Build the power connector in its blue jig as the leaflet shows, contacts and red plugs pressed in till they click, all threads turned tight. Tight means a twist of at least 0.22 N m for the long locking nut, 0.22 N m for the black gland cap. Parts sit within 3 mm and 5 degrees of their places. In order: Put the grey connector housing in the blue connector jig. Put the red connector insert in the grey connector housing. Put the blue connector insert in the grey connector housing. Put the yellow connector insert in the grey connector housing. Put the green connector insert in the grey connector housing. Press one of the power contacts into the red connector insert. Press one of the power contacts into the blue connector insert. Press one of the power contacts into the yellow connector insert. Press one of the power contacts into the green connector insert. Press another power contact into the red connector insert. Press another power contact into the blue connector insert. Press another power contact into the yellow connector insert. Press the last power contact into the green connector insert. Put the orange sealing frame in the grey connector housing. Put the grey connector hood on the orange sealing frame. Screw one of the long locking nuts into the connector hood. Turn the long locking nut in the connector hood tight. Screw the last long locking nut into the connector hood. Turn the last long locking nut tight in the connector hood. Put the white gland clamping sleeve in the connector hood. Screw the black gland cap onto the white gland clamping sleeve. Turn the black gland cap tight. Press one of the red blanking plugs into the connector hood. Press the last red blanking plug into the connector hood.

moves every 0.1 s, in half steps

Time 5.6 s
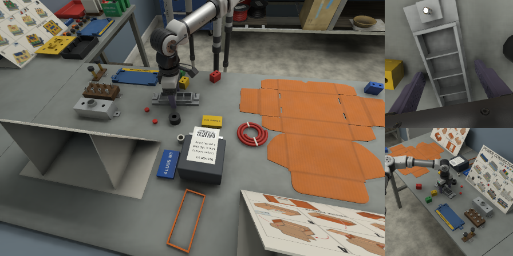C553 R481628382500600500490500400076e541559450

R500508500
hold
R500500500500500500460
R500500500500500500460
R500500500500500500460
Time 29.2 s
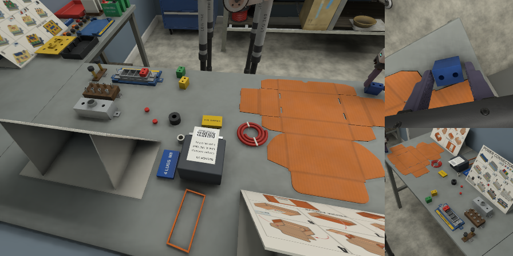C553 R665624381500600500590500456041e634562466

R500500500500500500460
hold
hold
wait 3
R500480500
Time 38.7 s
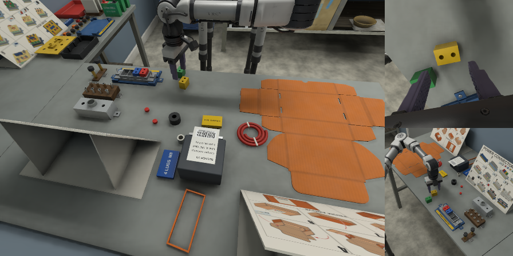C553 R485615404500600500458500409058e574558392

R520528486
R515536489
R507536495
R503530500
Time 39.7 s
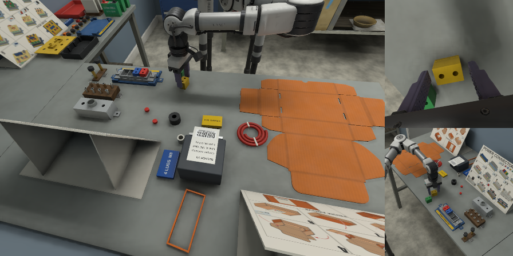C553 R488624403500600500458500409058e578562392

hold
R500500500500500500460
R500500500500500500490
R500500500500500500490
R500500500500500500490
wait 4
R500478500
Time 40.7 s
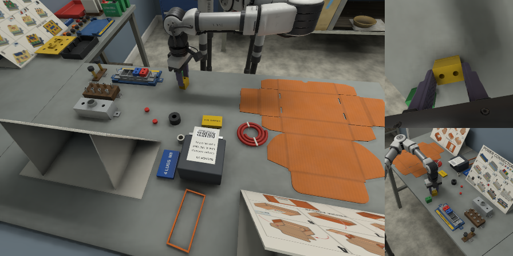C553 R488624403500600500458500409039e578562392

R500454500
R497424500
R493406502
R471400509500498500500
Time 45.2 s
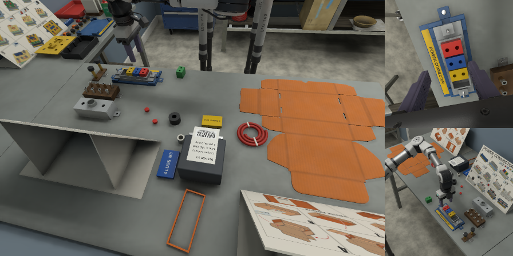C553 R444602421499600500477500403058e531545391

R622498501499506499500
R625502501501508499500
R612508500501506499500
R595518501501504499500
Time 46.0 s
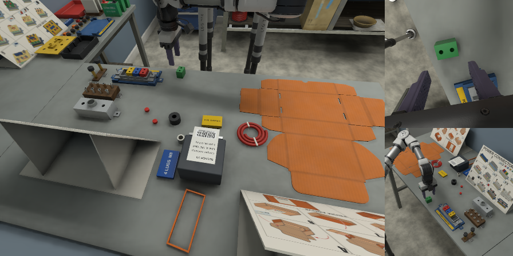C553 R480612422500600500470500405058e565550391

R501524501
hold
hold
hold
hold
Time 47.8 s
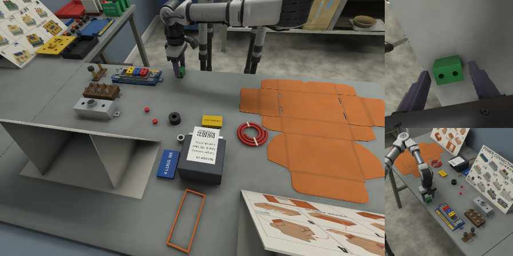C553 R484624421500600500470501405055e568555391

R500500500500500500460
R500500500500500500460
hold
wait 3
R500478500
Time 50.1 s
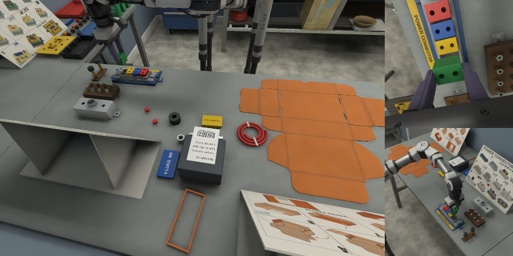C553 R423605422501600500479500402039e510546397

R492554501501500501500
R499528501
hold
hold
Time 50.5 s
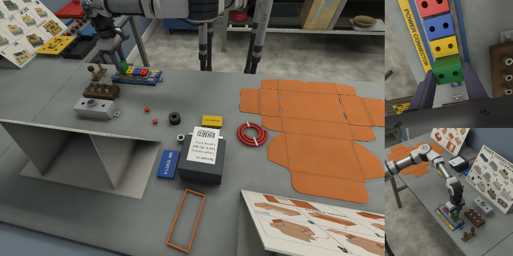C553 R422613422500600500479500402039e508550397

hold
R501508499
R500518497500498500500
R500522497
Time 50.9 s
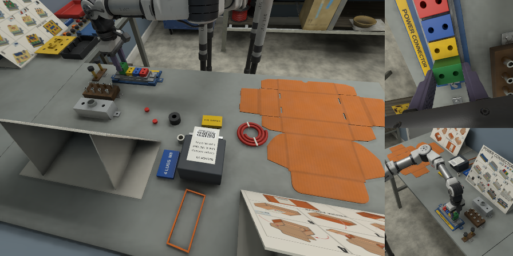C553 R422615422500600500480500402039e508551396

R500518500
hold
R500506500
hold
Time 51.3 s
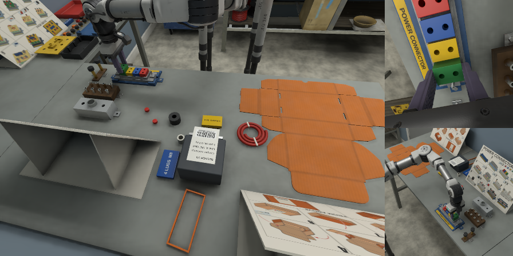C553 R422617422500600500480500402039e508552396

hold
R500508500
R500516500
R500520500
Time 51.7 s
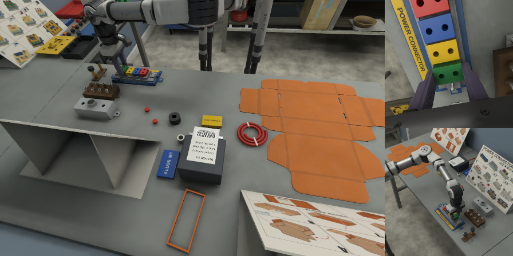C553 R422619422500600500480500402039e508553396

R500518500500500500515
hold
R500504500
hold
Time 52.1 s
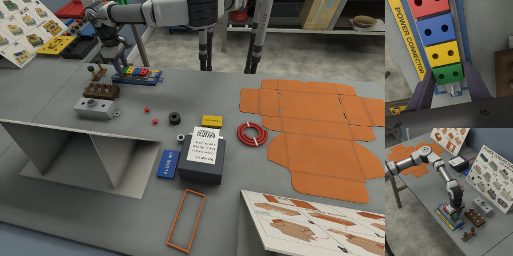C553 R422621422500600500480500402051e508554396

hold
hold
R500496500
R500482500
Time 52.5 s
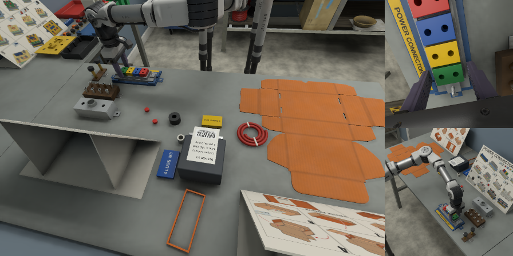C553 R422621422500600500480500402054e508554396

R500462500500502500500
R499438501500508500500
R499426501500516500466
R495428503500532500500
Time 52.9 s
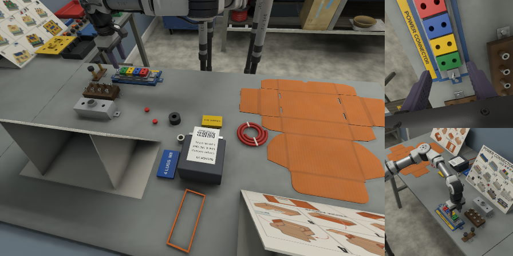C553 R421608422500600500472500404054e509549397

R493444505500548500500
R492466506500564500500
R490486505500574500500
R488496508500584500500
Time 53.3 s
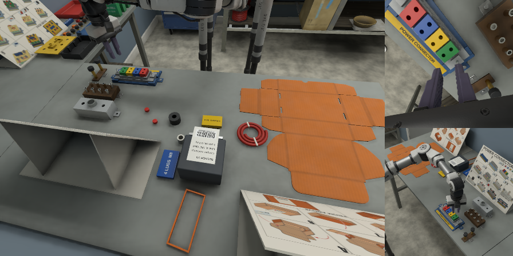C553 R420602423500600500432500426020e507548398

R486500509500592500500
R486500509499596501500
R488500508499596501500
R489500509500586500500
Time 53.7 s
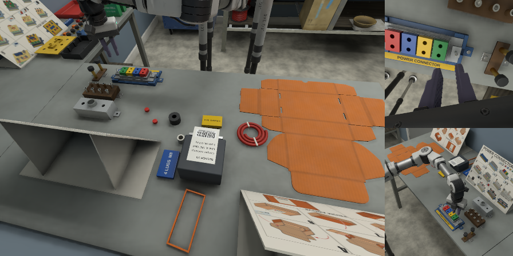C553 R417602425500600500401500484020e504551399

R491500508500572500500
R492500506500552500500
R496500502500534500500
R499502501500516500500
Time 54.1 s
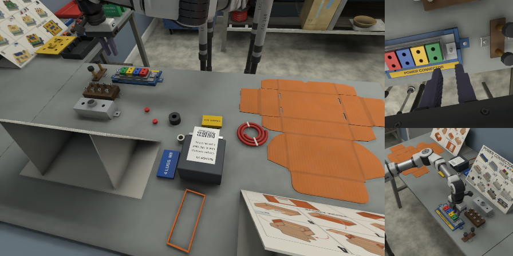C553 R415602426500600500402500517020e501553399

R500502500500506500500
R500500500
hold
B501500500
B509500500
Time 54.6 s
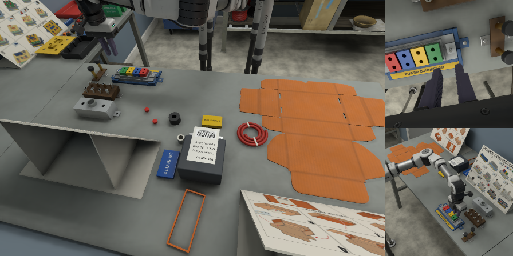C553 R415602426500600500402500518020e501553399

B523502500
B539503500
B552504500
B559504500
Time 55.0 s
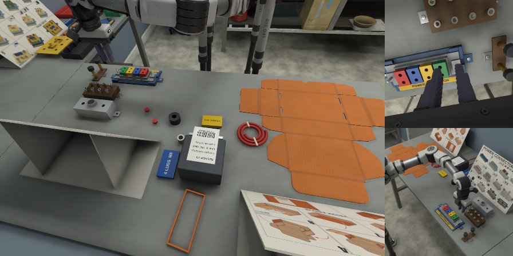C553 R414602413500600500402500518020e500553386

B559505500
B552504500
B540503500
B525502500
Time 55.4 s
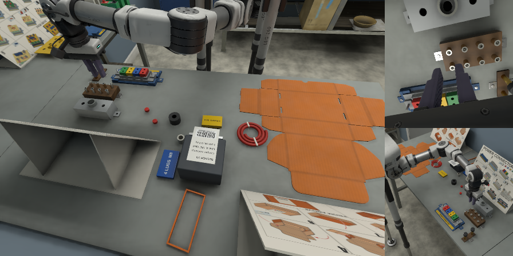C553 R412602391500600500402500518020e498553364

hold
hold
hold
hold
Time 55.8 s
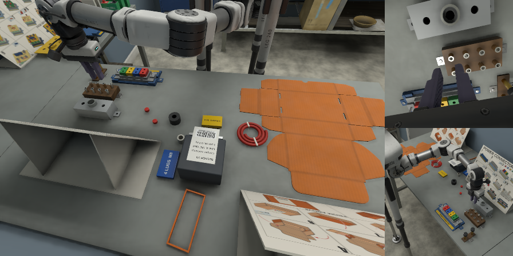C553 R411602389500600500402500518020e497553362

hold
hold
hold
R498506509
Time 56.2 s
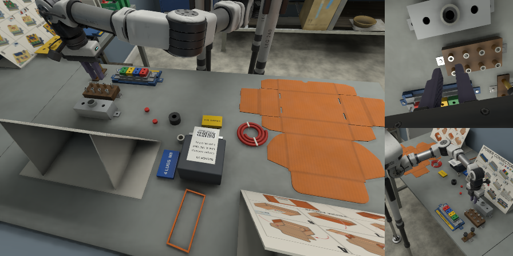C553 R411602389500600500402500518020e497553362

R498516514500502500500
R498532514
R498542506
R499542501
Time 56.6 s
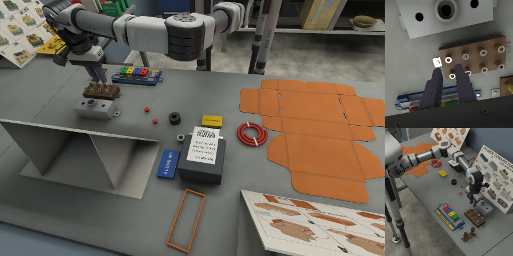C553 R411608391500600500402500519020e496556362

R500532500
R500518500
R500506500
hold
hold
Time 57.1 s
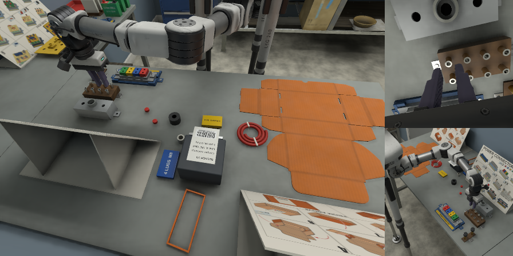C553 R411612391500600500402500519020e496558361

R500520497
R500542497
R500552497
R500544500
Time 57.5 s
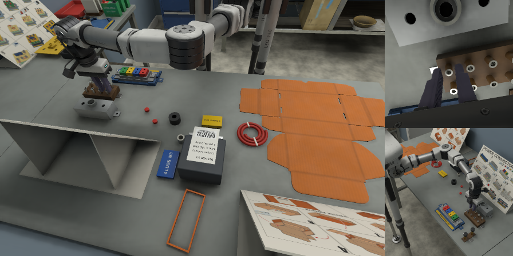C553 R411620390500600500402500519020e496561361

R500526500
hold
hold
R500500500500498500480
hold
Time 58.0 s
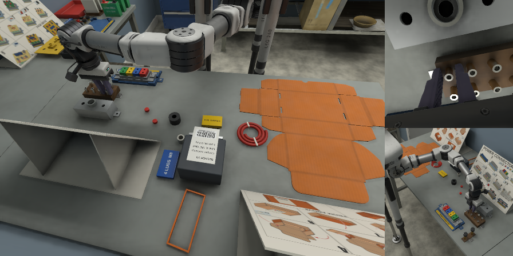C553 R411622391500600500402500519020e496563360

R500500500500500500500
hold
hold
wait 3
R500480500
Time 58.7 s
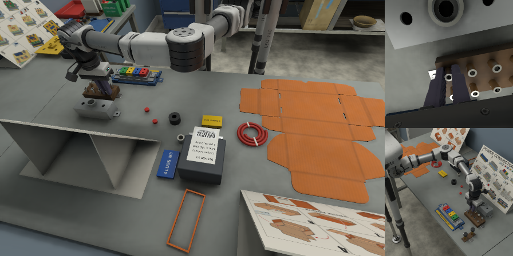C553 R411622390500600500402500519011e496563360

R500460500
R501438501
R503428503
R515432510
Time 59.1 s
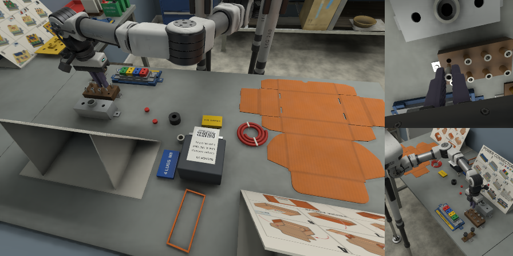C553 R411611391500600500402500519011e497557361

R530444521
R550468534
R564484543500502500500
R582498559
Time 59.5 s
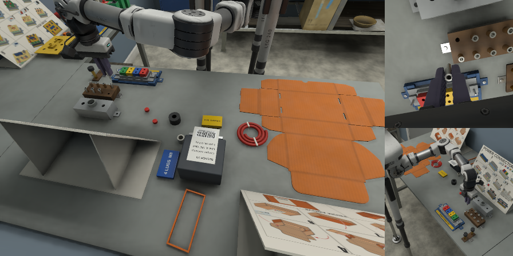C553 R420603397500600500402500519011e502553359

R595500568500502500500
R596500566
R586500560501502499500
R564502546
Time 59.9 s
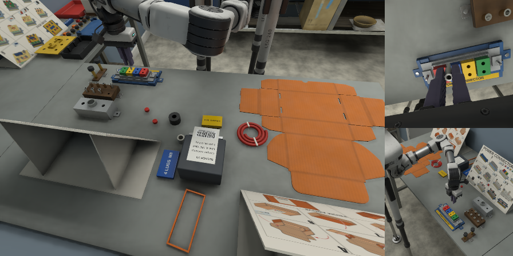C553 R438603411499600500402499520011e511550357

R544504531
R525510517
R510518509
hold
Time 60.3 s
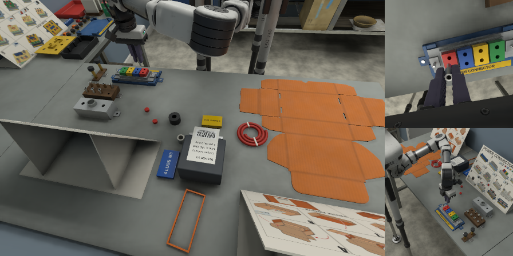C553 R444605416500600500402500521011e512550356

hold
R500500500
hold
R500504500
R499520499
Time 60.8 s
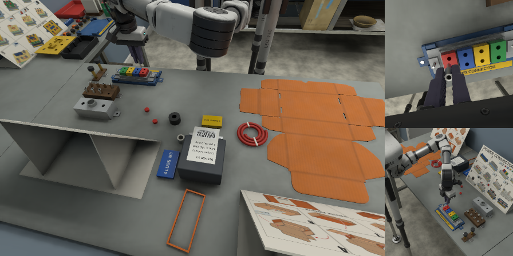C553 R444606416500600500402500521011e512551356

R499536499
R499540499
R499534499
R497518500
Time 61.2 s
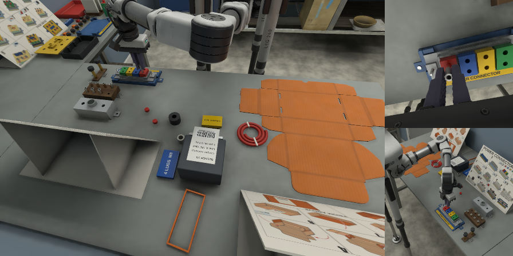C553 R444613415500600500402500521011e512554355

R500506500
R500500500
hold
R500502500
R500514500
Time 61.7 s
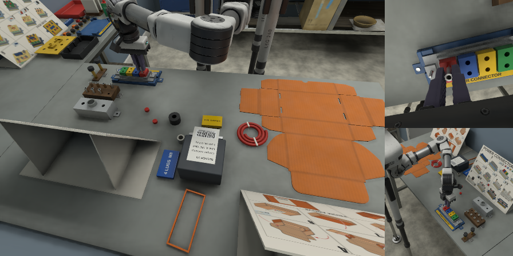C553 R444614415500600500402500521011e511555355

R500526500
R500530500
R501528501
R500528500
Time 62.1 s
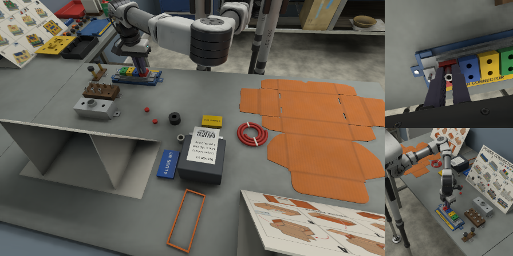C553 R444617415500600500402500521011e511556355

R500526500
R500518500
R500508500
R500500500
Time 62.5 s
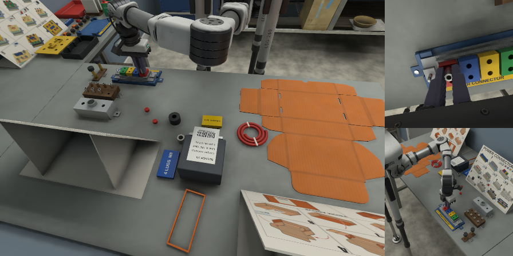C553 R444617415500600500402500521011e511556355

R500494500
R500492500
hold
hold
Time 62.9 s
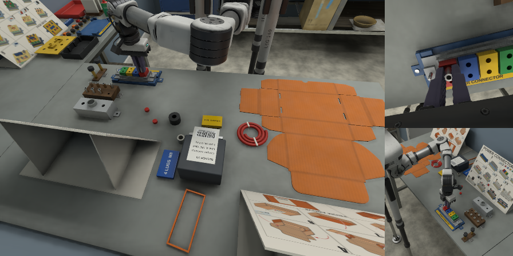C553 R444616415500600500402500521011e511555355

hold
R500504500
R500506500500502500510
R501506501
R501502501500500500500
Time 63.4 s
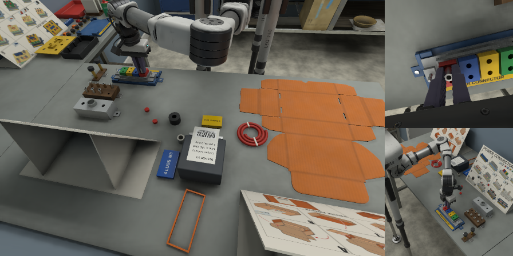C553 R444617415500600500402500522016e511556355

hold
R500498500
R500484500
R499468499
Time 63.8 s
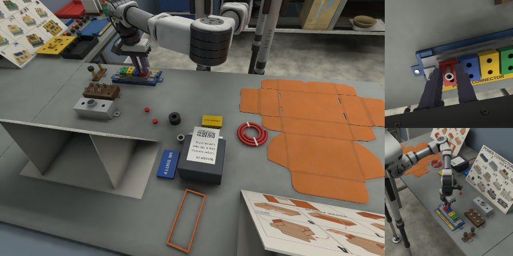C553 R444616415500600500402500521021e511555355

R491466495
R478476489
R458488479
R438496467
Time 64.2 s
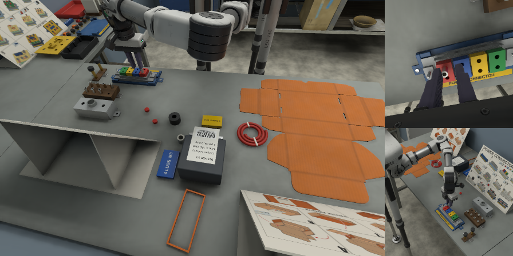C553 R439610413500600500402500521021e510553356

R413500453
R395502444
R384500441
R390502443
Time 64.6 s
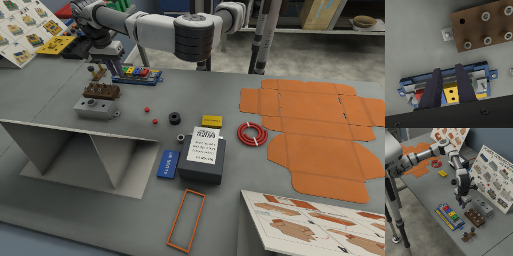C553 R420610402501600501402500521021e500555360

R408504450499498501500
R428512461
R450532475
R468550485
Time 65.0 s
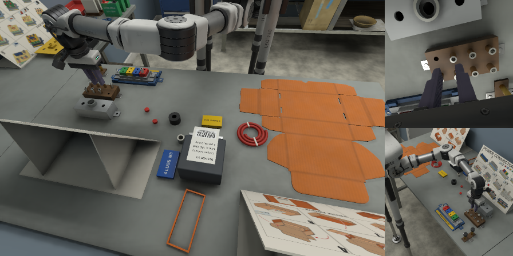C553 R405613393500600500402500520021e491558365

R485552492
R494542498500500500479
R500524500
hold
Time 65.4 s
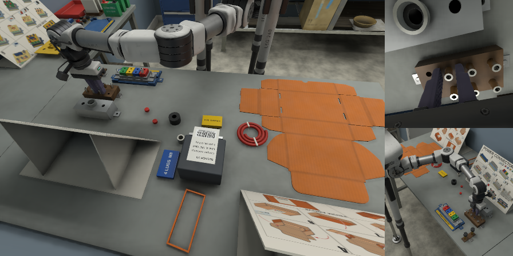C553 R403622392501600500402501520021e489562365

hold
hold
hold
hold
hold
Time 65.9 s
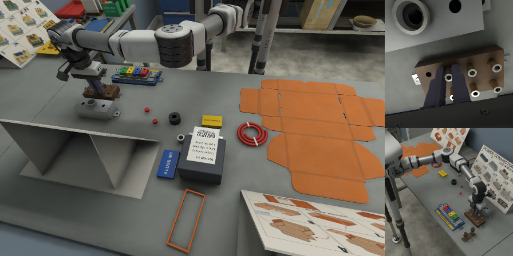C553 R403622392500600500402500520011e489562365

R500480500
R500458500
R501436501
R506428502
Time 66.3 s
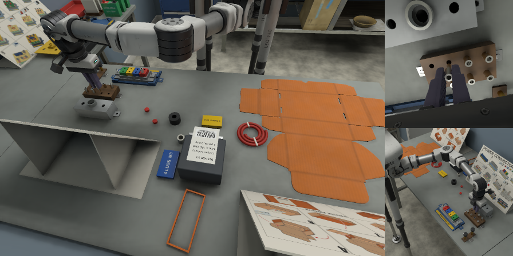C553 R403613392500600500402500520011e490559365

R519436512
R535452523
R555474538
R571488549500502500500
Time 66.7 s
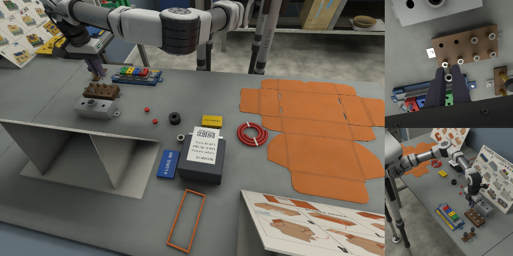C553 R411604398500600500402500520011e494553364

R590498564
R602500572
R598500568e538496481
R580502555
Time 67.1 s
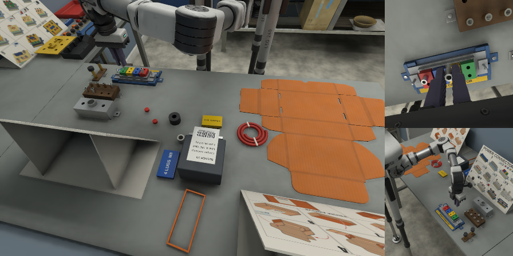C553 R430604412500600500402500521011e503551360

R555508541
R534514525
R516524512
R504530504500500500500
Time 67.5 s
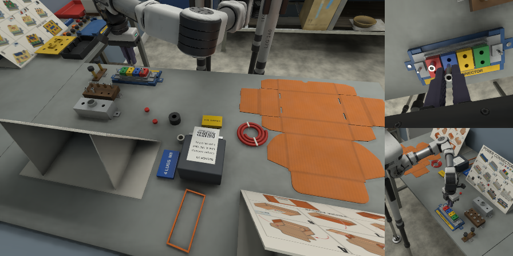C553 R436608417500600500402500521011e505551358

R499520501
R499508501
hold
hold
R501510499
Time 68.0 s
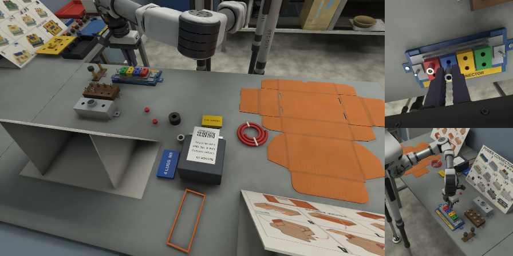C553 R436610417500600500402500521011e505553358

R501518499
R500522500
R499520499
R500512500
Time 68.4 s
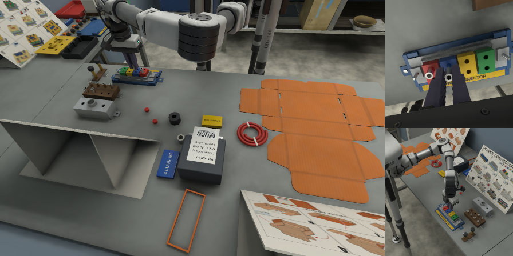C553 R436613417500600500402500521011e505555358

hold
R500500500
hold
R500502500
R500514500
